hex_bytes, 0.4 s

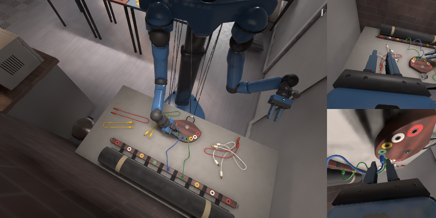R 85 1002 288, 63 71 -32, 44 1 90, 27. L 596 775 310, -39 42 -82, -90 0 44, 27. Base. Camera 1080, -1 90 43, 100 1 0

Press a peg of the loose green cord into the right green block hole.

8117FC685800800800B54800800800800800800B76800800800
